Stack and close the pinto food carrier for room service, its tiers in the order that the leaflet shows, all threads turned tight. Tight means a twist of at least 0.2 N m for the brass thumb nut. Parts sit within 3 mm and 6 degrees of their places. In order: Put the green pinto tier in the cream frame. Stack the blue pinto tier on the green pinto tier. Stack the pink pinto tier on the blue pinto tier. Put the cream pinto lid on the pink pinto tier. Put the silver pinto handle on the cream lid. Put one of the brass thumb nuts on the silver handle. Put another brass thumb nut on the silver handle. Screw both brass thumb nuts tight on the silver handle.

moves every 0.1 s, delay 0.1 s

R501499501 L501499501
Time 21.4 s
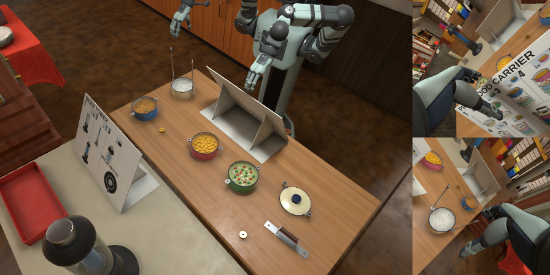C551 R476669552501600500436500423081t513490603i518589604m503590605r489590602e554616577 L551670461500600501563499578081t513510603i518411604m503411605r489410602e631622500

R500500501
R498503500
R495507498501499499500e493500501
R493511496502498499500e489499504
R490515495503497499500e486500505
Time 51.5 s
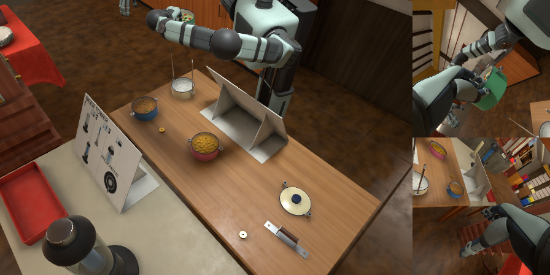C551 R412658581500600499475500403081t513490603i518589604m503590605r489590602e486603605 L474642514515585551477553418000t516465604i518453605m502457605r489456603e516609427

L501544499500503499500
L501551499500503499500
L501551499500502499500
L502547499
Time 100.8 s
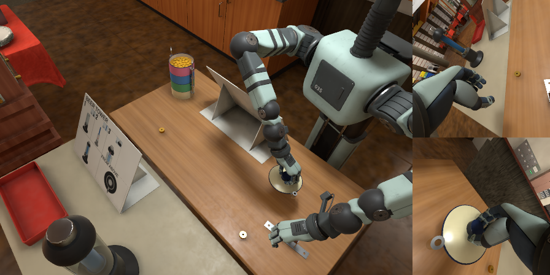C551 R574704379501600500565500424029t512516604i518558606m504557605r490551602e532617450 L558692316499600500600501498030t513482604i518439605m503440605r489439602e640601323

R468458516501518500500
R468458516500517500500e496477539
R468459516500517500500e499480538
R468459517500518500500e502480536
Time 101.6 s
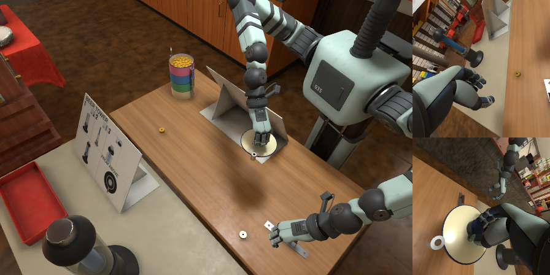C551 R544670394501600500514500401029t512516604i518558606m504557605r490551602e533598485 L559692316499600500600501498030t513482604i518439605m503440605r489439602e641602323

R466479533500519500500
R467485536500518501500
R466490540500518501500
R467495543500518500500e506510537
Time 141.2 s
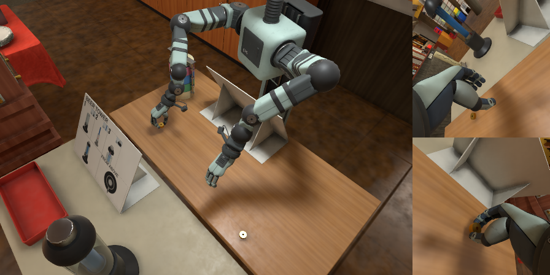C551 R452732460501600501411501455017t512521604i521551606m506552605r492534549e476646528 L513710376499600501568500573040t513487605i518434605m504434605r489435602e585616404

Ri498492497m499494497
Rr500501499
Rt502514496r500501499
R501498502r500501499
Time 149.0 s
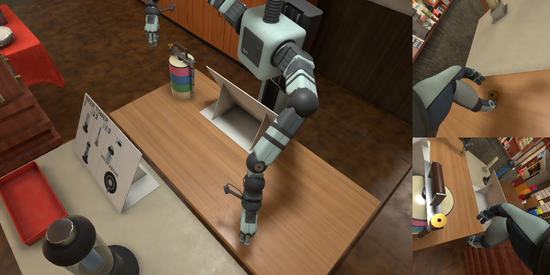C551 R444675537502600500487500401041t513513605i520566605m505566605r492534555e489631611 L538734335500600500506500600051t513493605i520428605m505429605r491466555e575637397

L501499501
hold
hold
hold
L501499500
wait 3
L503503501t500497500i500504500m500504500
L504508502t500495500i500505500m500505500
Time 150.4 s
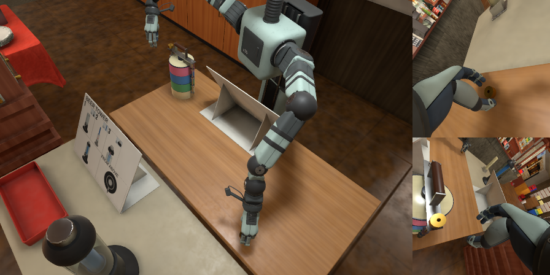C551 R444675537501600500487500401041t513513605i520566605m505566605r492534555e489631611 L540740335499600500506500600040t513488605i520435605m505435605r491466555e575641397

L500503501t500496500i500505500m500505500
Lt500496500i500505500m500505500
L501499501t500496500i500505500m500505500
Lt500495500i500505500m500505500
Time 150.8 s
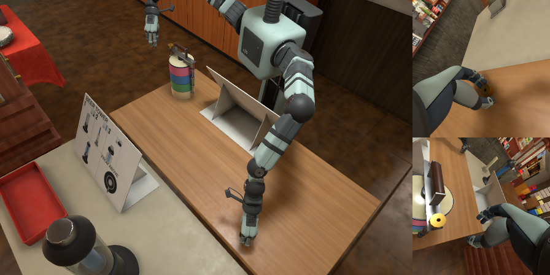C551 R444675537501600500487500401041t513513605i520566605m505566605r492534555e489631611 L539742335499600500506500600029t513483605i520441605m505442605r491466555e574642397

Lt500495500i500505500m500505500
Lt500495500i500505500m500505500
Lt500495500i500505500m500505500
Lt500499500i500501500m500501500
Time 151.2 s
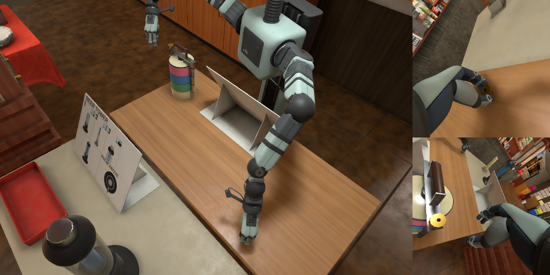C551 R444675537501600500487500401041t513513605i520566605m505566605r492534555e489631611 L540742335499600500506500600019t513478605i520447606m505448606r491466555e574642397

Lt500493498i499503499m500502498r500500499
Lt501488496i499505498m500505497r500500497
Lt501485495i499507497m500506497
hold
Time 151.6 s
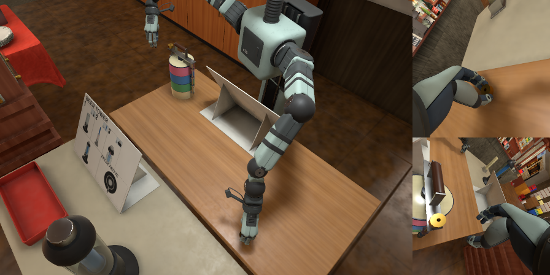C551 R444675537501600500487500401041t513513605i520566605m505566605r492534555e489631611 L540742335499600500506500600016t513476604i520447605m505448605r491466553e574642397

Li499508498m500507498r500500498
L501494501r500500498
L501487501r500500498
L501481501
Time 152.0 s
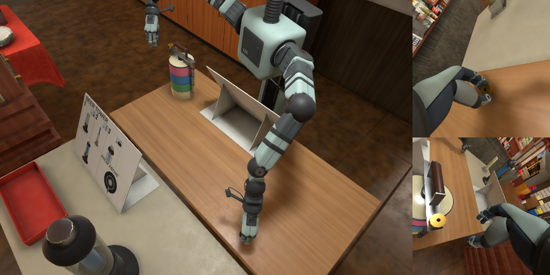C551 R444675537501600500487500401041t513513605i520566605m505566605r492534555e489631611 L539739335499600500506500600016t513476604i520447606m505448605r491466551e575640397

L502478500r500500498
L501481500e506492500
Re497502498 L501488501
L500494501t502486497r500499498
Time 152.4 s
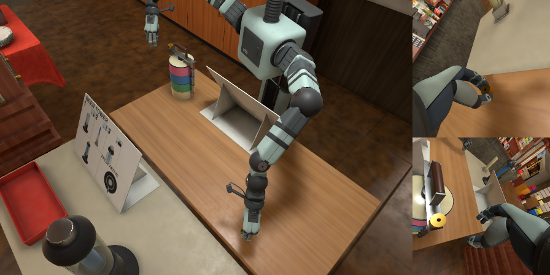C551 R444675537501600500487500401041t513513605i520566605m505566605r492534555e489631611 L539732335499600500506500600016t513476604i520447606m505449605r491466549e578636397

hold
hold
hold
L501490501
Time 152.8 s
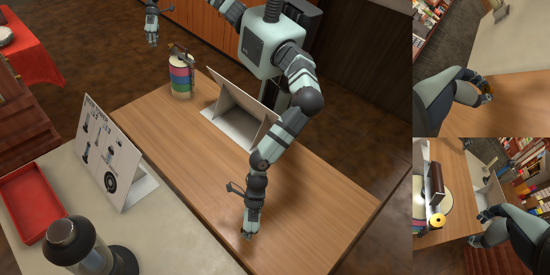C551 R444675537501600500487500401041t513513605i520566605m505566605r492534555e489631611 L539732335499600500506500600016t513476605i520447606m505448605r491465547e578636397

L499481503500501500500
L490473513500505500500
L481468524500510500500
L474469531499513500500
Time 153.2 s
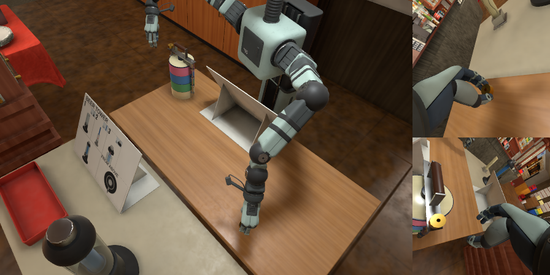C551 R444675537501600500487500401041t513513605i520566605m505566605r492534555e489631611 L535721341499600500514500599016t513476605i520447606m505448605r491465547e582628399

L470473535499514499500
L468474537500515499500
R500500500 L468474536501516500500
L468475536501516500500e495485509
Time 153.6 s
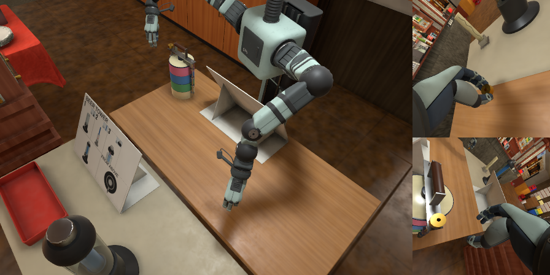C551 R444675537501600500487500401041t513513605i520566605m505566605r492534555e488631611 L520710356499600500536500593016t513476605i520447606m505448605r491465547e580618403

L469475536500515500500e493486509
L469475536500515500500
L469475536500515500500
L472478532500513500500
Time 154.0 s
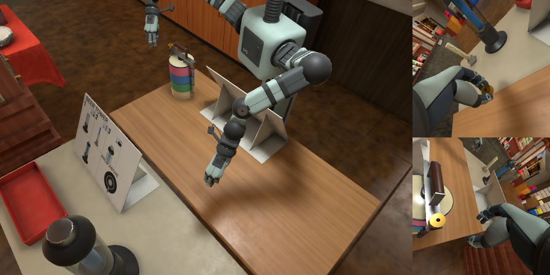C551 R444675537501600500487500401041t513513605i520566605m505566605r492534555e488631611 L506699372499600500557500582016t513476605i520447606m505448605r491465547e577611408

L477481527501511500500
L485486518501508500500
L491491511500505501500
L496496505500503501500
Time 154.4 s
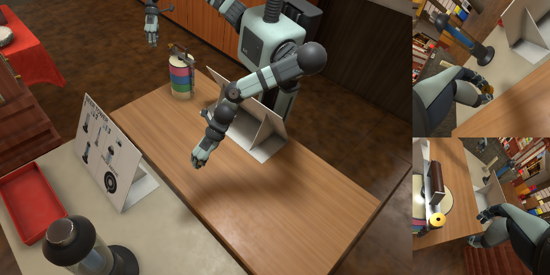C551 R444675537501600500487500401041t513513605i520566605m505566605r492534555e488631611 L498692381499600500567500574016t513476605i520447606m505448605r491465547e575608411

hold
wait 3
L502500500
hold
hold
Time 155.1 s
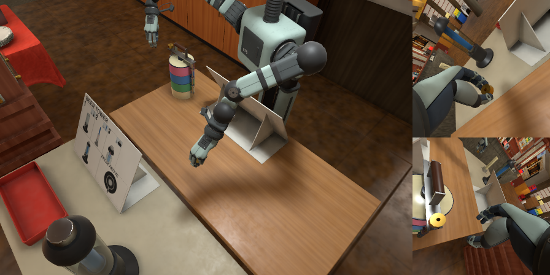C551 R444675537501600500487500401041t513513605i520566605m505566605r492534555e488631611 L498693381499600501568500573016t513476605i520447606m505448605r491465547e575608411

hold
B499498500
B496491500
B491480500
Lt503486496i498509497r500499499 B486470500
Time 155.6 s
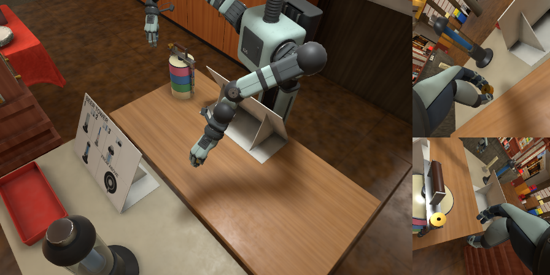C551 R444675539501600500487500401041t513513605i520566605m505566605r492534555e488631615 L498693383499600501568500573016t513476605i520447606m505448605r491465547e575608416

B482461500
B479453500
B476448500
B474445500
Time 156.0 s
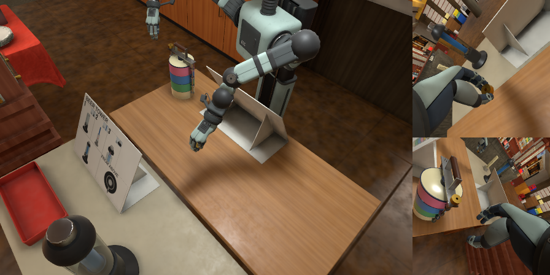C551 R443675560501600500487500401041t513513605i520566605m505566605r492534555e487632637 L497692405499600501568500573016t514477605i520447606m505449605r491464546e574608437

Lt500486496 B473442500
B474442500
B474443500
B476448500
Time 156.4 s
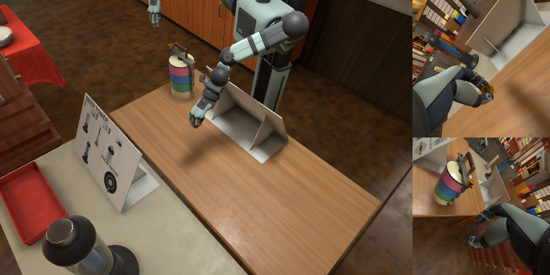C551 R442675589501600499487500401041t513513605i520566605m505566605r492534555e486631665 L496692433499600501568500573016t514477605i520447605m505449605r491464546e572608466

B478451500
L502500498 B481459500
B484467500
B489478500
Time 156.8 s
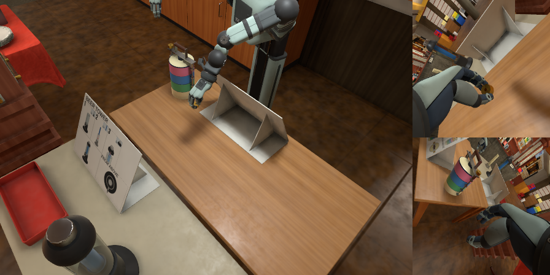C551 R440675612501600499487499401041t513513605i520566605m505566605r492534555e485631686 L494692456499600500568500573016t514477605i520447605m505449605r491464546e571608486

B494487500
hold
hold
hold
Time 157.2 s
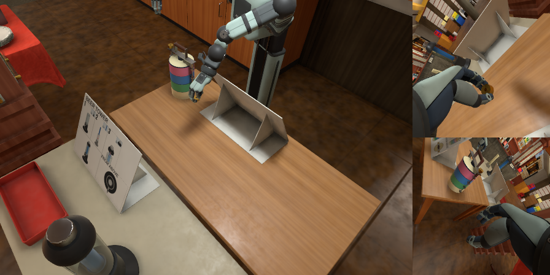C551 R440675616501600499487500401041t513513605i520566605m505566605r492534555e485631689 L494693460499600501568500573016t514477605i520447605m505449605r491464546e571608490

hold
hold
hold
hold
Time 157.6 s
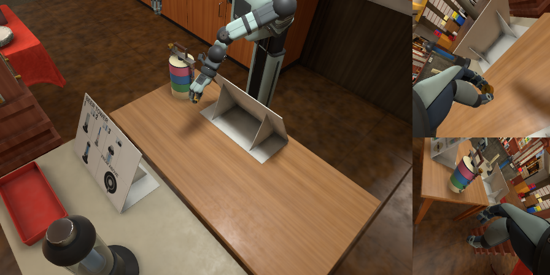C551 R441675616501600500487500401041t513513605i520566605m505566605r492534555e485632690 L494692460499600500568500573016t514477605i520447605m505449605r491464546e571608490

Lt499486496i499508497
hold
hold
L501496509500503500500
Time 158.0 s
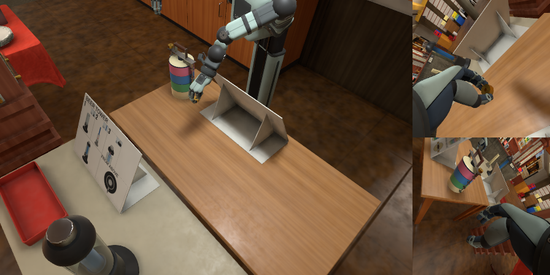C551 R440675616501600500487500401041t513513605i520566605m505566605r492534555e485631690 L494693460499600501568500573016t512476605i520447605m505449605r491464546e571608490

L500493519500506501500
L498488532500511501500
L497484544500516501500
L496482550500518501500
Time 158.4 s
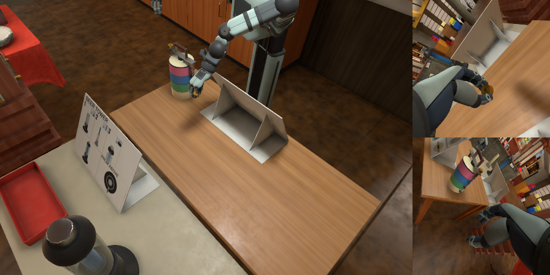C551 R440675616501600500487500401041t513513605i520566605m505566605r492534555e485631690 L493689471498600501577501564016t512476605i520447605m505449605r491464546e575604492

L496482551500518501500t502486496
L496483550500518501500
L496483551500519501500
L497482551500519501500e502492508
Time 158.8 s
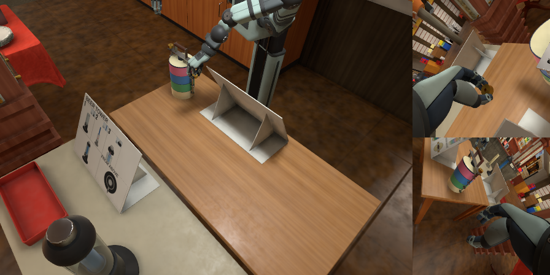C551 R440675616501600500487500401041t513513605i520566605m505566605r492534555e485631690 L491681493496600501592503540016t512476605i520447605m505449605r491464546e577599497

L497483549501518501500e500493507
L497488544501516501500e497495507
L498496535500513500500
L499504520501507500500
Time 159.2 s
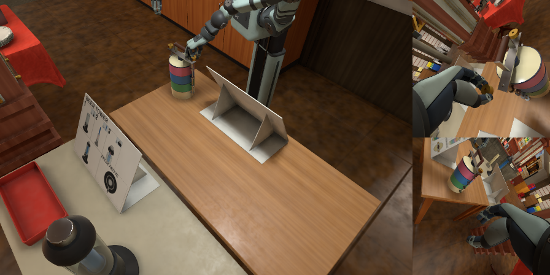C551 R441675616501600500487500401041t513513605i520566605m505566605r492534555e485632690 L489675514496600502599504515016t512476605i520447605m505449605r491464546e577596500

L500509506501502500500
L501506500
L502501499
hold
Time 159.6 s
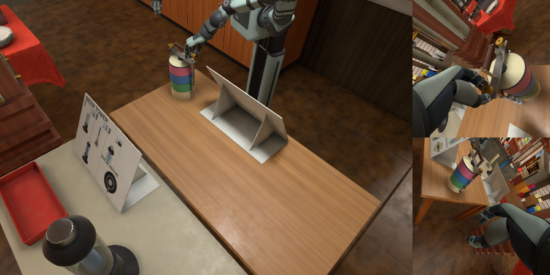C551 R440675616501600500487500401041t513513605i520566605m505566605r492534555e485632690 L489678517496600503599504511016t512476605i520447605m505449605r491464546e575596500

hold
hold
hold
hold
L500501499499500500500
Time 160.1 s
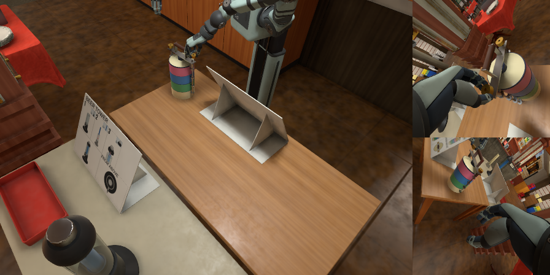C551 R440675616501600499487500401041t513513605i520566605m505566605r492534555e485632690 L489678517496600503599504511016t512476605i520447605m505449605r491464546e575596500

L498502499
L497502499498500499500
L497502499498500498500t503486496
L499504499
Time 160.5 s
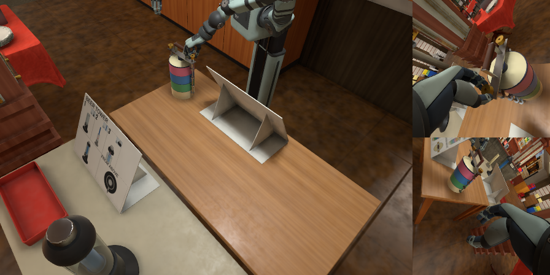C551 R440675616501600500487500401041t513513605i520566605m505566605r492534555e485632690 L487679517498600500599502511016t513476605i520447605m505449605r491464546e572596501

L500505500499500499500
L501505500
L502504500
hold
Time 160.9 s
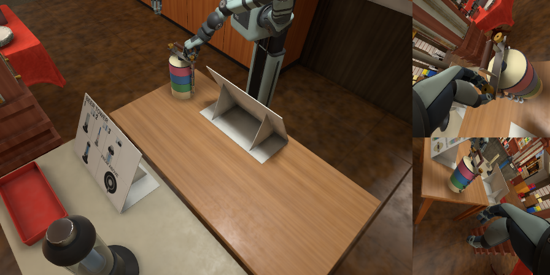C551 R441675616501600500487500401041t513513605i520566605m505566605r492534555e485632690 L487681517499600499599501511016t514477605i520447605m505449605r491464546e571596501

hold
L501498500
L501495500
L501494500
L501493500
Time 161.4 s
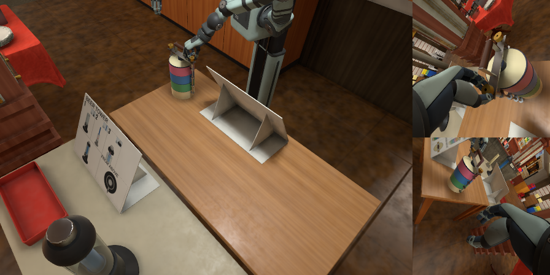C551 R440675616501600500487500401041t513513605i520566605m505566605r492534555e485632690 L487681516499600500599501511016t514477605i520447605m505449605r491464546e571596501

hold
hold
L502499500t500486496i499508498
hold
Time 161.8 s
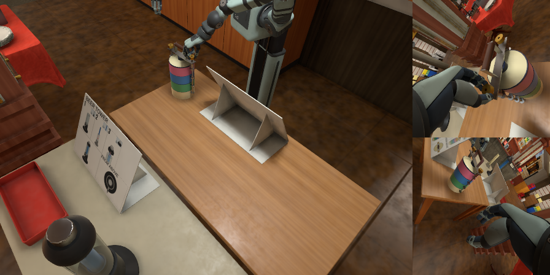C551 R441675616501600499487500401041t513513605i520566605m505566605r492534555e485632690 L487679517498600499599502511016t514477605i520447605m505450605r491464546e572596502

hold
hold
L502500500
L502501499499501500500
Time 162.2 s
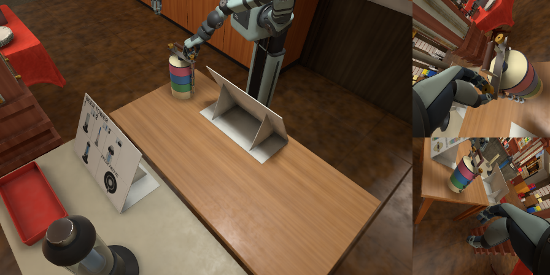C551 R440675616501600500487500401041t513513605i520566605m505566605r492534555e485632690 L487679517499600499599501511016t513477605i520447605m505450605r491464546e572596502

L501503499
L501504499
L501504500
L502503500
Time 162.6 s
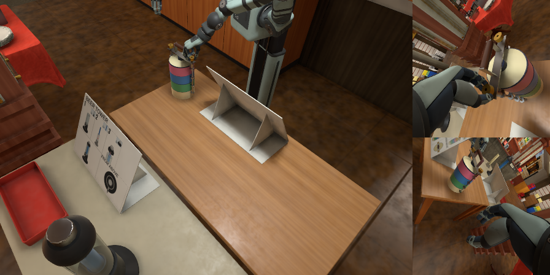C551 R440675616501600499487500401041t513513605i520566605m505566605r492534555e485632690 L487681516499600499599501510015t513477605i520447605m505450605r491464546e571596501

hold
hold
L501498500
L501495500
L501494500
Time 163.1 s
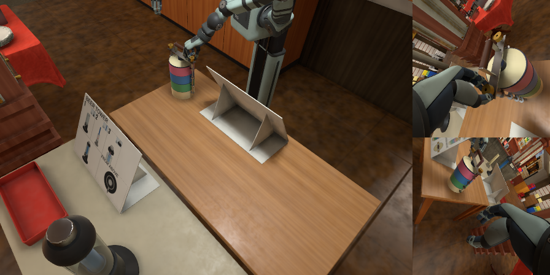C551 R440675616501600500487500401041t513513605i520566605m505566605r492534555e485632690 L487681516499600499599501510016t513477605i520447605m505450605r491464546e571596502

L501493500
hold
hold
hold
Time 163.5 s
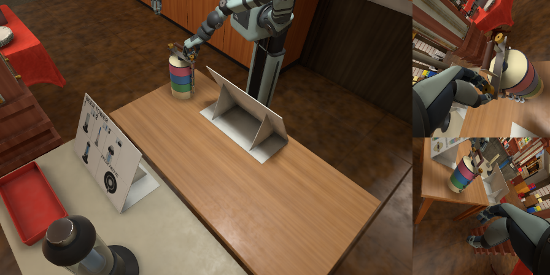C551 R441675616501600500487500401041t513513605i520566605m505566605r492534555e485632690 L487679517499600499599502510015t513477605i520447606m505450605r491464546e572595502

L501500499
hold
hold
L502500499500499501500
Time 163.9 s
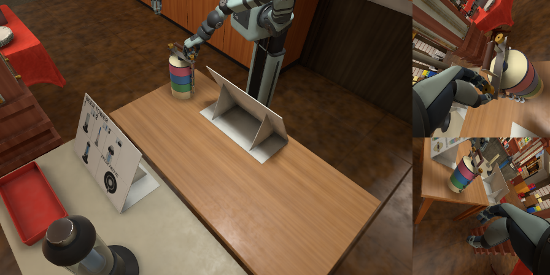C551 R440675616501600500487500401041t513513605i520566605m505566605r492534555e485632690 L487679516499600499599501510015t513477605i520447606m505450605r491464546e571596502

L502501499
L502503499
L501504500
L501504500
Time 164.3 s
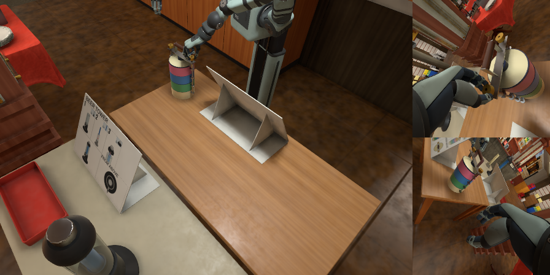C551 R440675616501600499487500401041t513513605i520566605m505566605r492534555e485632690 L487680516498600499599502511015t513476605i520447606m505450605r491464546e571596502

hold
L501501499m500503498
hold
hold
R502499496500503500500t500502500i500498500m500499500 Lt501489497i499506498m500503499
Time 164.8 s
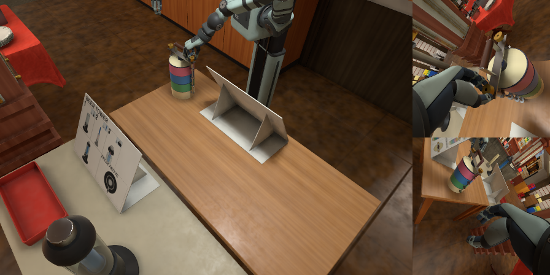C551 R441675616501600499487500401041t513513605i520566605m505566605r492534555e485631690 L487681516498600499599502511015t513477605i520447606m505450604r491464546e571596501

R503499491500506499500t500501500m500498500 Lt500496499i500502499m500501500
R505499484499510498500t500505500i500497500 Lt500501500i500499500m500499500
R508498478499514497500t500501500
R509498475499517496500t500501500 Li500499500m500499500
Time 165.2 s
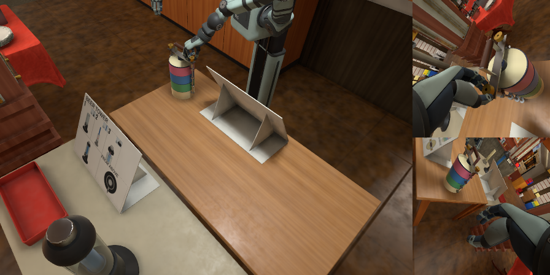C551 R442675611504600498476499403036t513515605i520564606m505564605r492534555e484631688 L487681516498600499599502511018t513478605i521446605m505449605r491464546e571596501

R508498474498518496500t500506499i499496499m500497499 Lt500501500i500499500m500498500
R508498475498518497500t500501500i500499500m500499500 L502499500t500503500i500497500m500497500
R509498476498518497500t500502500i500498500 L502498500t500506499i500493500m500492500r500501503
R509498476498518497500t500499500i500501500m500499501 L502493500t500505500m500491501r500502505
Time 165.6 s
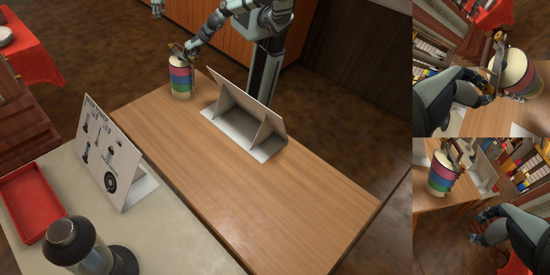C551 R445675600508600495450500413031t513518604i520561605m505563605r492534555e482628684 L487681516498600499599502511022t513480605i521444605m505447605r491464546e571596501

R509498475497517497500t500499500 L501488500501501501500t500502500i499496500r500502506
R509498475497517497500 L501488500506504501500r500501505
R509498475497518497500 L502491499511507501500m500499500r500500504
R509498475497518497500 L502496497513509500500
